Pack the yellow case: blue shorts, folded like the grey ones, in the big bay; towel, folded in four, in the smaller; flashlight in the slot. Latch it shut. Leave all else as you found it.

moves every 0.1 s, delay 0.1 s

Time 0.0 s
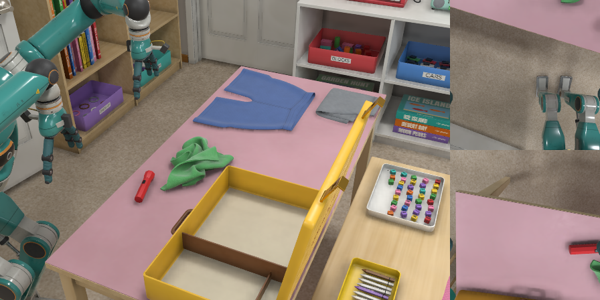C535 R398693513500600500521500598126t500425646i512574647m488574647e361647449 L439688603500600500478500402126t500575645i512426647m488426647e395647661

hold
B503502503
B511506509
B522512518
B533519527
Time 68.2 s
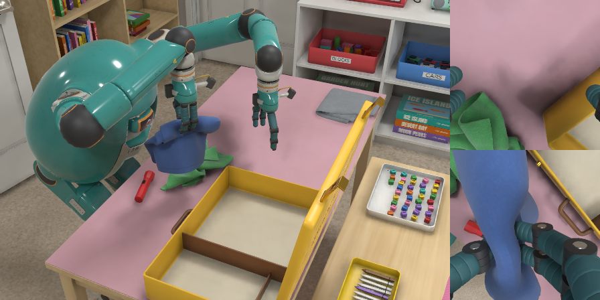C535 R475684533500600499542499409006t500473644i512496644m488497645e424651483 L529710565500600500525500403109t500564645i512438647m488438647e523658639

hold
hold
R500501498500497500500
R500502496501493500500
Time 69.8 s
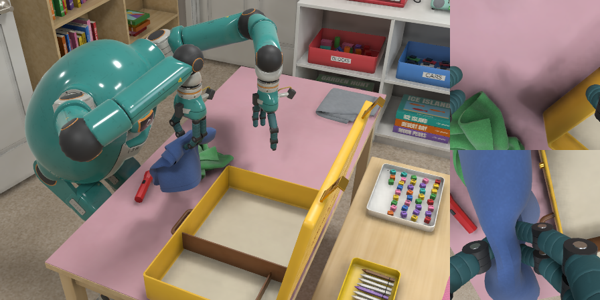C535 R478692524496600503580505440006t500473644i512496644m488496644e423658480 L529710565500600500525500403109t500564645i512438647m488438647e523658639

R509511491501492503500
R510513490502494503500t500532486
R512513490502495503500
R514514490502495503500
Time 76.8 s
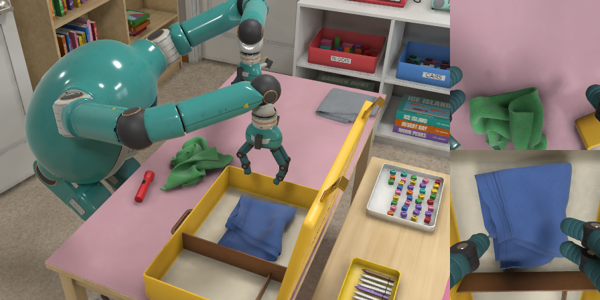C535 R522703511500600500592500461063t500459646i512539647m488539647e450660495 L518703596500600500554500416109t500564645i512438647m488438647e522653670

R492489516500493500500 L498498507
R492491515500494500500 L498498507500498500500
R493493513500494501500 L498499506501498500500
R496496508 L498499504
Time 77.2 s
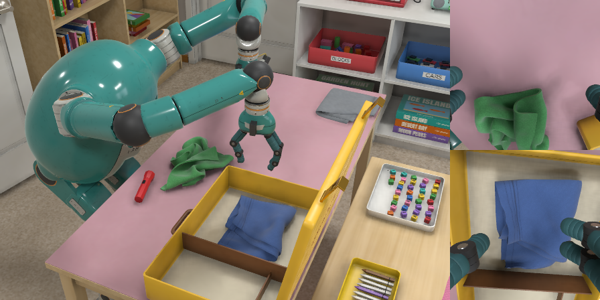C535 R519699517501600500596499471063t500459646i512539647m488539647e449658495 L517702599500600499557499418109t500564645i512438647m488438647e521653673

hold
hold
hold
L500501498500497502500t500491500i500507499m500507499e499497498
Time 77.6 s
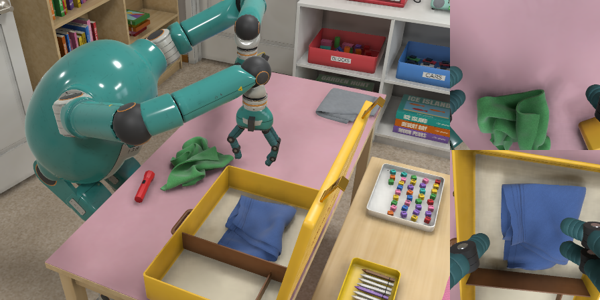C535 R518697519500600500597500474063t500459646i512539647m488539647e449657495 L516702600500600500558500418109t500564645i512438647m488438647e521653674

L500501496501494504500t500487500i500511499m500511499
L500500495502493505500i500511500m500511500
L499501495503493505500t500493500i500513500m500512500
L499502494503492505500t500496500i500513500m500513500
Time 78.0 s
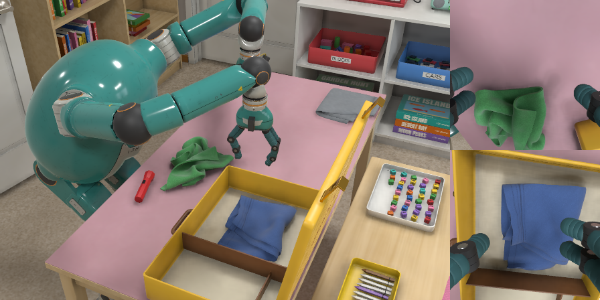C535 R518698519500600500597500474063t500459646i512539647m488539647e449657495 L516702599494600502564505423087t500552645i512448646m488448647e521652672

L499502494502491506500t500496500i500512500m500512500
L499503494502491506500t500494500i500512500m500512500
L498503494503490507500t500492500i500512500m500512500
L498504493503490507500t500491500i500512500m500512500
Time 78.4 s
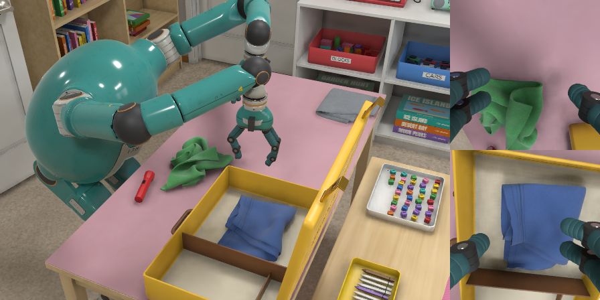C535 R518698519500600500597500474063t500459646i512539647m488539647e449657495 L515704596484599505574516434063t500545646i512466647m488465647e522653667

L498505493503490507500t500491500i500510500m500511500
L498505494503489507500t500488500i500505500m500505500
L498506494503489507500t500488500i500504500m500504500
L497507493503489508500t500492500i500501500m500501500
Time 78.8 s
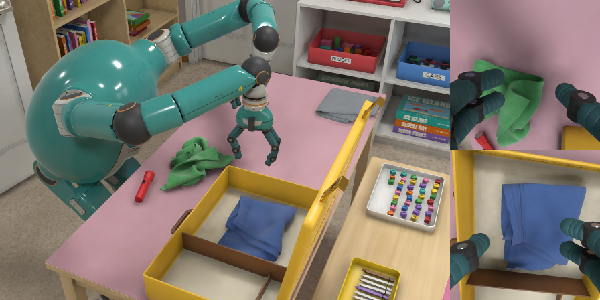C535 R518698519500600500597500474063t500459646i512539647m488539647e449657495 L514706593472596506581526448040t500532646i512474646m488474647e523655664

L497507493504489508500t500493498i500508498m500508498
L497508493504488508500t500497500i500501500m500501500
L496509493503488508500t500491498i500506499m500506499
L496509493503488507500t500482495i500512497m500512497
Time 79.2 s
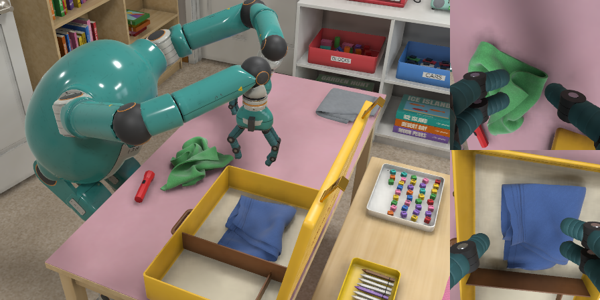C535 R518698519500600500597500474063t500459646i512539647m488539647e449657495 L512709590460591505585539464029t500525645i512479646m488479646e525658661

L496509493503488507500t500500501i500497501m500497501
L496510493503489508500
L496511494503489508500e502506497
L495511494504488508500t500504501
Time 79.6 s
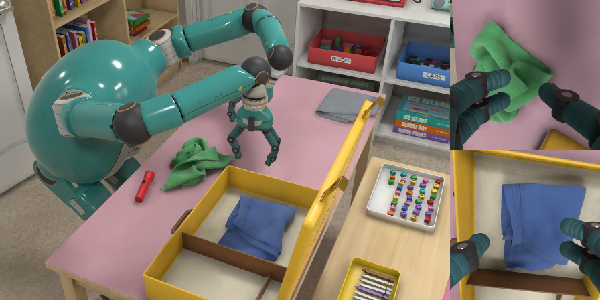C535 R518698519500600500597500474063t500459646i512539647m488539647e449657495 L510712587450587502585549478027t500522645i512478646m488478647e526661659

L495510494503488508500i500499500m500499500
L495511494503489508500
L496511494503489507500
L495511494503489507500
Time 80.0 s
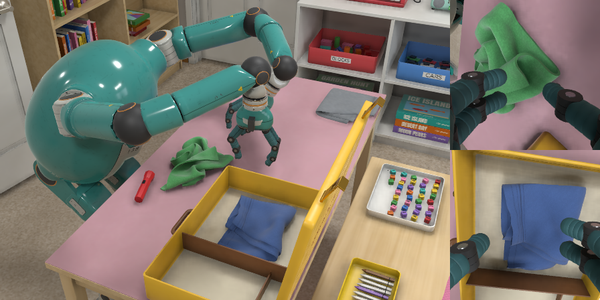C535 R518698519500600500597500474063t500459646i512539647m488539647e449657495 L508717584441580497580559495031t500525646i512476647m488476647e527664659

L495511495503489507500
L494512496502490507500
L494512496501490507500
L493513496500490506500
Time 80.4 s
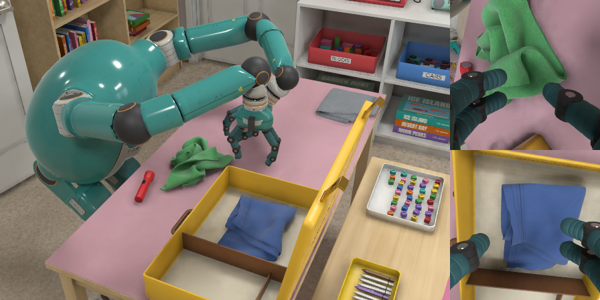C535 R518698519500600500597500474063t500459646i512539647m488539647e449657495 L505722582433573489572568511031t500525646i512476647m488476647e528669660

L491514497499490506500
L490515498498491505500
L490515498498492505500
L491514498499492505500
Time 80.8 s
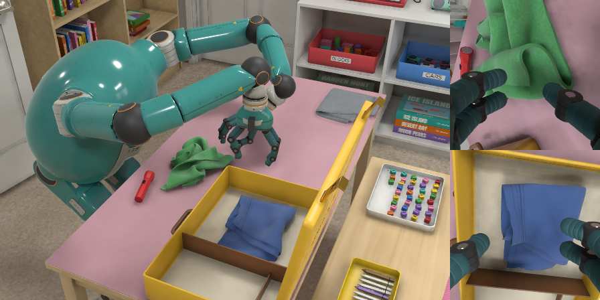C535 R518698519500600500597500474063t500459646i512539647m488539647e449657495 L501728580430568479566573518031t500525646i512476647m488476647e528673663

L492513498499493504500
L495508499499496502500
hold
hold
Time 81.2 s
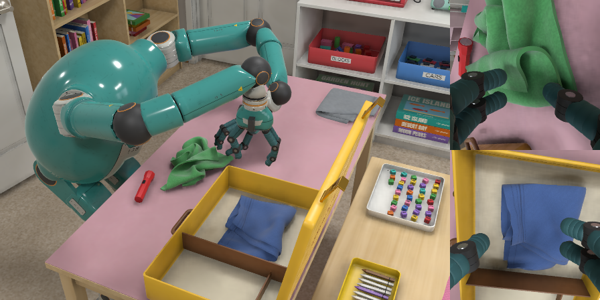C535 R518698519500600500597500474063t500459646i512539647m488539647e449657495 L499732579428564473560577523031t500525646i512476647m488476647e529676667

L497501500t500503500i500497500m500497500
L494501499
L492502499i500498500
L492502499
